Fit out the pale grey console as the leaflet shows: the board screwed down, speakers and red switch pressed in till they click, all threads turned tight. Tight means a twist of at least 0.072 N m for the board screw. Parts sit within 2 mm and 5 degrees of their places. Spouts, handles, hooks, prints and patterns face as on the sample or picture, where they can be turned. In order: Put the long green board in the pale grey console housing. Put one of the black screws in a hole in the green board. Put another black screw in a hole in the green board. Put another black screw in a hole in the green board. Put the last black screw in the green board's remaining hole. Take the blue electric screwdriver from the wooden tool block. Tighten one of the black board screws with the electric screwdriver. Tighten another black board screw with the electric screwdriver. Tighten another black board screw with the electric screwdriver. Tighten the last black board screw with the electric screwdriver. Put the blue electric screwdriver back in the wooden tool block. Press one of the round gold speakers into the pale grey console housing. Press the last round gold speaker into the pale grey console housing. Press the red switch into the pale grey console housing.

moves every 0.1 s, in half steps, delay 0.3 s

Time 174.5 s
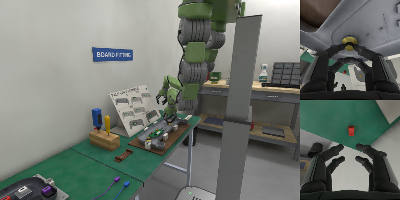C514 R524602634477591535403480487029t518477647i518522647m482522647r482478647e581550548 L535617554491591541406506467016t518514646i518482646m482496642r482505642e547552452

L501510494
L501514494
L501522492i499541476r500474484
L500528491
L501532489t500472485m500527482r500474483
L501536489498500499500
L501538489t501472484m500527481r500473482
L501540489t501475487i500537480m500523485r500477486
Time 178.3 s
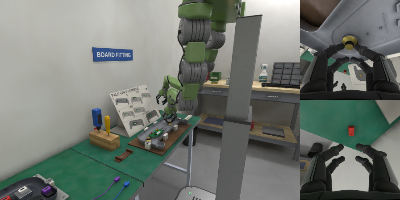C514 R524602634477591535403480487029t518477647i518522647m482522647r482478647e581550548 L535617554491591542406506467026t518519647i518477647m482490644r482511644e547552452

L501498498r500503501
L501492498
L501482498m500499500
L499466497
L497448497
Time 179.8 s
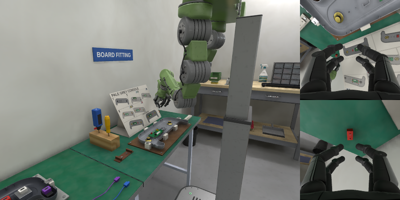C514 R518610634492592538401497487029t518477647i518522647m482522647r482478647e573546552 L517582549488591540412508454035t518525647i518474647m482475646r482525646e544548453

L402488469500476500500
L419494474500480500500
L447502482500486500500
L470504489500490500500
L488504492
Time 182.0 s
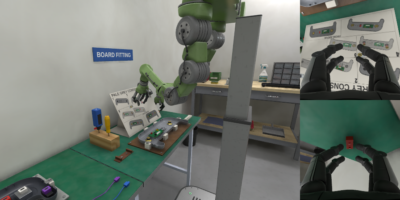C514 R518619634495592538401500487029t518477647i518522647m482522647r482478647e571545553 L480575539478592534431510428035t518525647i518474647m482475646r482525646e534545457

R502500496501502498500
hold
hold
R501496498t500503500i500497500m500497500r500503500
Rt500508500i500491500m500492500r500508500
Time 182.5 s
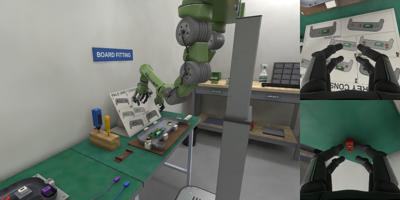C514 R518621634495592538401500487029t518477647i518522647m482522647r482478647e571546553 L480575539478592534431510428035t518525647i518474647m482475646r482525646e534544457

Rt500512500i500488500m500488500r500512500
Rt500508497i500488496m500488496r500512496
Rt500518491i500472486m500473486r500527486
Rt500529482i500459471m500463474r500536474
Rt500531481i500458470m500467476r500533476
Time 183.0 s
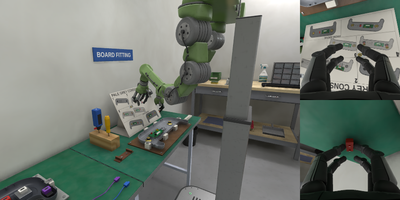C514 R518621634496592538401501488016t518484647i518516647m482516647r482484647e570546553 L480575539478592534431510428035t518525647i518474647m482475646r482525646e534544457

Rt500532481i500457469m500467476
Rt500531482i500457470r500533477
hold
hold
R501492498 Lt500506500i500495500m500494500r500506500
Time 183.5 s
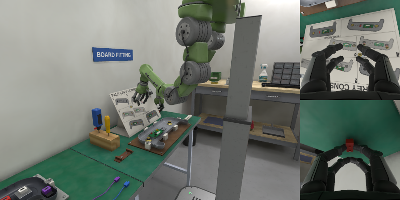C514 R518621634496592538401501488011t518486645i518513646m482505642r482495642e570546553 L480575539478592534431510428035t518525647i518474647m482475646r482525646e534544457

R501486498 Lt500511500i500489500m500489500r500512500
R502470495 Lt500515500i500485500m500484500r500516500
R507454490500498500500 Lt500512500i500487500m500487500r500513500
R518440471499490502500
R528436447497484501500
R536442420496476498500
R537450398496470498500
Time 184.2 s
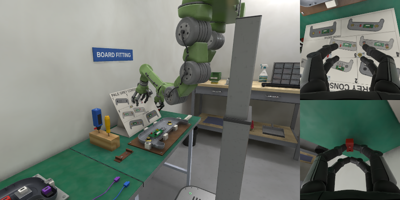C514 R518615633496592538401501487011t518486645i518513646m482505642r482495642e572547551 L480575539478592534431510428063t518540647i518461647m482461647r482539647e534544457

R536464382496468498500
R530474377498466499500
R520484373498466499500
R513490370497466501500
R507494369497466501500
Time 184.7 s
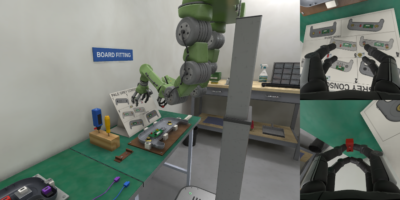C514 R526601612487593534406500466011t518486645i518513646m482505642r482495642e586555534 L480575539478592534431510428069t518542647i518457647m482458647r482542647e534544457

R501498368500468500500
R493502370500468500500
R489506370500468500500
R484510372499470502500
R479514372499470502500
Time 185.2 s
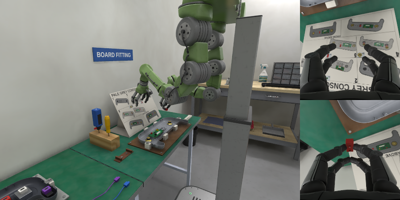C514 R529599579478593529420500440011t518487645i518513646m482505642r482495642e605556517 L480575538478592534431510428069t518542647i518457647m482458647r482542647e534544457

R475520377501472503500
R472524384501474503500
R474530402499480502500
R477534426499484502500
R486532454499490502500
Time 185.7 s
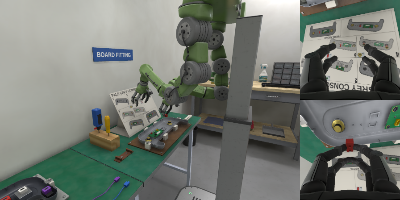C514 R524601546470593524438500421011t518487645i518513646m482505642r482495642e618554518 L480575538478592534431510428069t518542647i518457647m482458647r482542647e534544457

R494524475
R500514491
hold
R501500498500498500500
hold
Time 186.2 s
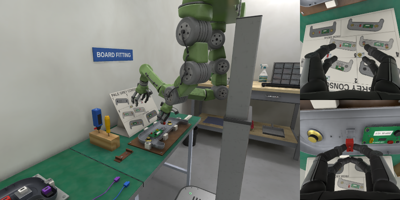C514 R519609530467592521448500415011t518487645i518513646m482505642r482495642e617555523 L480575538478592534431510428069t518542647i518457647m482458647r482542647e534544457

hold
hold
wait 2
R501506498
R501512498
R501518498
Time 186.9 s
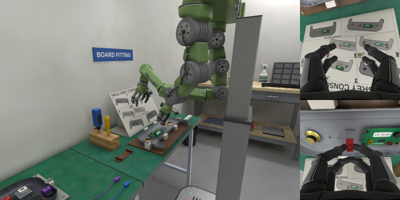C514 R519610529467592520449500414011t518487645i518513646m482505642r482495642e617555523 L480575538478592534431510428069t518542647i518457647m482458647r482542647e534544457

R500522500498500499500
R500526500
R503528499
R503522499
R501514498
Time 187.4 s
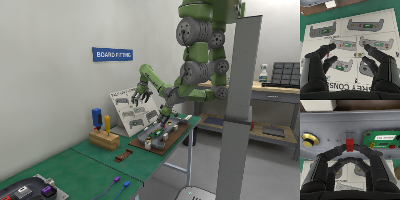C514 R519614529467592519449500414011t518487645i518513646m482505642r482495642e617555523 L480575538478592534431510428069t518542647i518457647m482458647r482542647e534544457

R501508498
hold
hold
R503504499
R503506499
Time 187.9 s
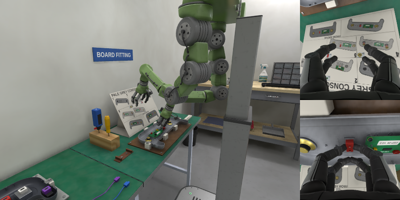C514 R519618529467592519449500414011t518487645i518513646m482505642r482495642e616555523 L480575538478592534431510428069t518542647i518457647m482458647r482542647e534544457

R503508499
R503512499
R503518499
R504524500
R505528498
R507532499
